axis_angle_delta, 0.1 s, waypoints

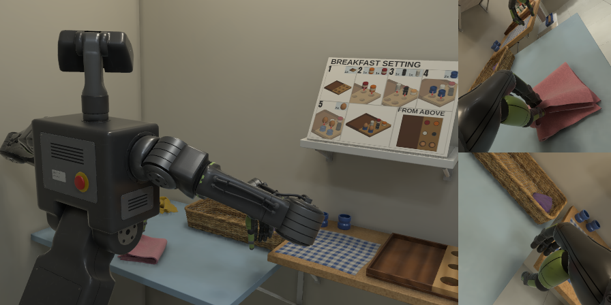R 422 -233 123, 0 1 -100, 96 28 0, 46, tips 15 17 124, 21 77 126, 4 77 125, -12 77 122, -27 79 109. L 354 206 63, 8 -22 -97, -32 92 -24, 0, tips 17 -37 125, 22 -53 126, 7 -51 127, -12 -47 122, -28 -49 110. Base. Camera -708 -872 707, 81 53 -23, 55 -83 2

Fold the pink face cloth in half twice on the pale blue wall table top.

right position: 0.0 0.0 0.0; rotation: 0.74 -0.47 0.48 0.4; gripper: 4.6; thumb: 0.0 0.0 0.0; index: 0.0 0.0 -0.1; middle: 0.0 0.0 0.0; ring: 0.0 0.0 0.0; little: 0.0 0.0 0.0
left position: 0.8 0.2 0.1; rotation: 0.43 0.17 -0.89 3.9; gripper: 0.0; thumb: 0.3 -3.9 -2.1; index: -0.3 2.1 -1.0; middle: -0.3 1.4 -0.8; ring: 0.0 0.0 0.0; little: 0.0 0.0 0.0
base: 0.0 0.0 0.0
